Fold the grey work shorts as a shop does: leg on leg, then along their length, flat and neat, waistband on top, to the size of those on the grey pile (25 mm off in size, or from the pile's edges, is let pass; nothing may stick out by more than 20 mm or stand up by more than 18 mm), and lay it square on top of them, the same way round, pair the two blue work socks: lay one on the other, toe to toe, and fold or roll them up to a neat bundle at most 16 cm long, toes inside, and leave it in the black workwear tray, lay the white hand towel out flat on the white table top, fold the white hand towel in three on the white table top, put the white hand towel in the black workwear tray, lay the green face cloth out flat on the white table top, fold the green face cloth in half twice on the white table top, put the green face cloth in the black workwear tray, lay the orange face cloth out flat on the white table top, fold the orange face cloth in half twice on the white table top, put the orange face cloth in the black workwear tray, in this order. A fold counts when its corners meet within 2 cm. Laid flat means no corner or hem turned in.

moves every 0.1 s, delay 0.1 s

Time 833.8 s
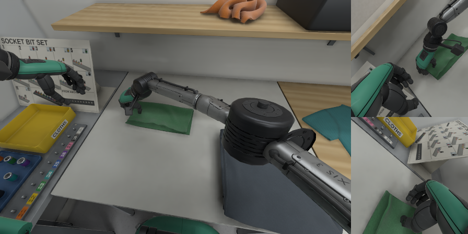C549 R449615363503598521406496534035t514522624i521572625m504572626r487572621l472574609e531553291 L419569336504600508453508412033t515477625i521429625m504429625r488428622l473426609e369533236 E508542

R500502500
hold
Rt501500500
hold
R500501500
R500502500t501499500
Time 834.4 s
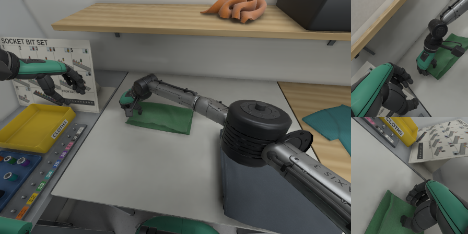C549 R449616363504598521406496534036t514522624i521572625m504572626r487572621l472574609e530554290 L419569336504600508453509412033t515477625i521429625m504429625r488428622l473426609e369533236 E508542

R500503500
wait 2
R501503501t502500501
L500500500
Rt502500501
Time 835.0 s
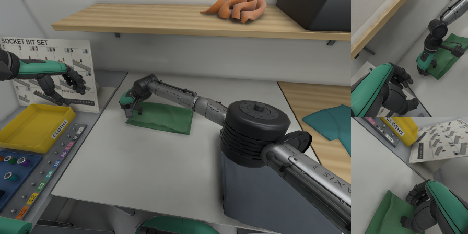C549 R449616363504598521406496534036t514521624i521572625m504572626r487572621l472574609e530554290 L419569336504600508453509412033t515477625i521429625m504429625r488428622l473426609e369533237 E508542

hold
hold
Rt501502500i500499500m500499500r500495500l501495500
Rt501508498i500496499m500497499r500494500l501494500
Rt501503500i500499500m500499500r500497500l500497500
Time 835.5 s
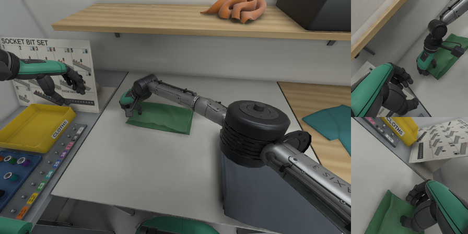C549 R449616364504598521406496534035t515522625i521571625m504572626r487570622l472572609e530554290 L419569336504600508453509412033t515477625i521429625m504429625r488428622l473426609e369533236 E508542

Rt501509498i500497499m500498499r500497500l500497500
Rt502513497i500495499m500497499
Rt502514497i500493499m500496499
Rt503519495i500490498m500494499r500498500
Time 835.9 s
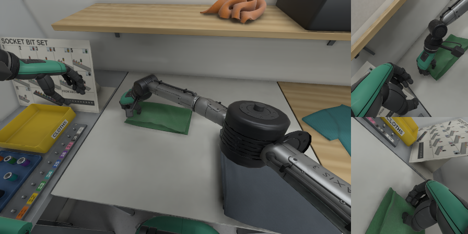C549 R449617364504598521406496534021t515532622i521567624m504568624r487566622l473568609e530554290 L419569336504600508453509412033t515477625i521429625m504429625r488428622l473426609e369533236 E508542

R500502500t503519493i500489497m500493498r500498500l500498500
R500503500t502514495i500491498m500494499r500497500l500497500 L500500500
Rt501504499i500495499r500496500l500496500
R500502501t500499501i500497500m500499501r500496500l500496500
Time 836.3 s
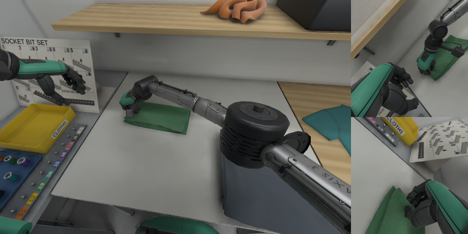C549 R449617364503598521406496534004t516543620i521561624m504562623r487564622l473566610e530554290 L419569336504600508453509412033t515477625i521429625m504429625r488428622l473426609e369533236 E508542

Rt500497502i500499500l500497500
Rt500495503i500500501r500498500l500498500
R501503500t499494503r500498500l500498500
Rr500498500
R501504501t500494502r500498500l500498500
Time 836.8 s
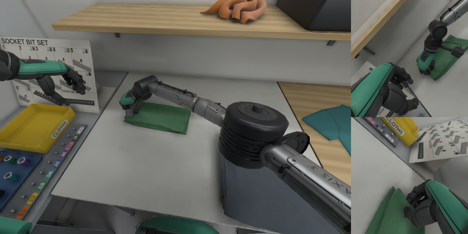C549 R449617364503598521406496534006t516541622i521561625m504562624r487560622l472562609e529554290 L419569336504600508453509412033t515477625i521429625m504429625r488428622l473426609e369533236 E508542

Rt500499500i500497499m500498500r500498500
Rt501506498i500494498m500496499
R502503501t501510497i499493498
hold
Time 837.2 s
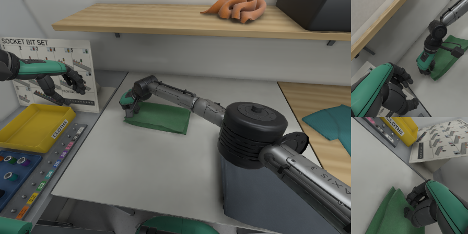C549 R449617364503598521406496534005t515541621i521560624m504561624r487558622l472560609e529554290 L419569336504600508453509412033t515477625i521429625m504429625r488428622l473426609e369533237 E508542

Rt503518492i499488496m501494498l500499500
R501504500t504524488i500484494m501492497r500499500
Rt504527486i500482493m501491497
R501503500t504527485m500491497r500498500l500499500
Rt504527485i498481493l500498500
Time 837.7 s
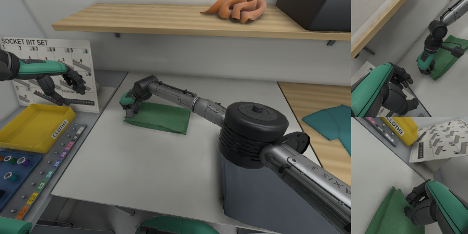C549 R449617364503598521406496534002t516543621i522559624m504560624r487557622l472559609e529554290 L419569336504600508453509412033t515477625i521429625m504429625r488428622l473426609e369533237 E508542

Rt504528484i498481492m500489496r500498500
Ri498480492r500498500l500498500
R501504501t505529484m501489496r500498500l500498500
Ri499480492
Ri501479492
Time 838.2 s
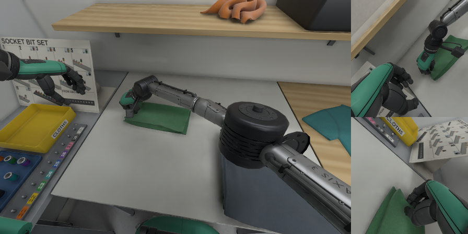C549 R449617364503598521406496534001t514543622i518559625m503558625r487554622l472556610e529555290 L419569336504600508453509412033t515477625i521429625m504429625r488428622l473426609e369533237 E508542

Rt506530483m501489495r500499500
Rl500499500
Ri504479491r500498500
R502497500500499501500m501489495
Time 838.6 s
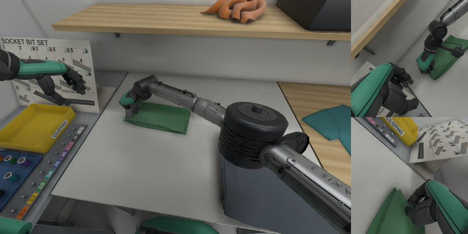C549 R449617364503598521406496534001t513543622i516558625m504558625r487553622l472555609e529555290 L419569336504600508453509412033t515477625i521429625m504429625r488428622l473426609e369533237 E508542

R505492500500498502500t507531483
R507488500499498503500
R507485499499499503500
R508484498500498503500
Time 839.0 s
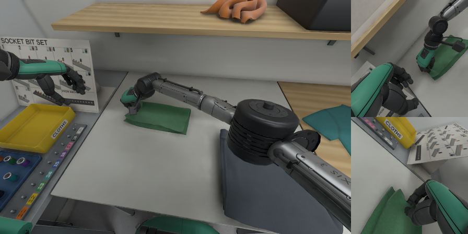C549 R451613363500598520406493532000t514543622i516558625m504558625r487552622l472554609e534554291 L419569336504600508453508412033t515477625i521429625m504429625r488428622l473426609e369533236 E508542

R510484497500498503500
R512484497499498504500
R512484498499498504500
R512485498499498503500
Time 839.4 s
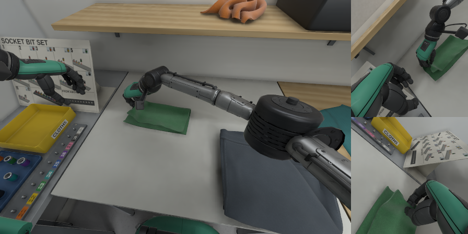C549 R455606362494598520405488529000t514543622i516558625m504558625r487552622l472554609e544554293 L419569336504600508453509412033t515477625i521429625m504429625r488428622l473426609e369533236 E508542

R512485497499498503500e519494503
R513486497499498504500e522493502
R516488496499498504500
R519489496499498504500
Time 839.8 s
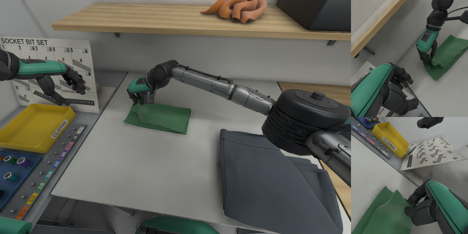C549 R460600361488597519405483527000t514543622i516558625m504558625r487552622l472554609e553552294 L419569336504600508453509412033t515477625i521429625m504429625r488428622l473426609e369533236 E508542

R520490496499497504500
R520490496499497504500
R519490496499498503500m500488495
R514492497500499502500
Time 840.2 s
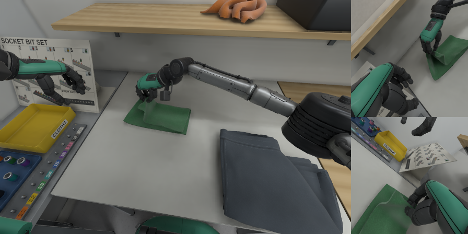C549 R469595359482597518405478523000t514543622i516559625m504558625r487552622l472554609e563553293 L419569336504600508453509412033t515477625i521429625m504429625r488428622l473426609e369533236 E508542

R507496498l500499500
Ri503478491
R500500500499500500500
Rr500499500
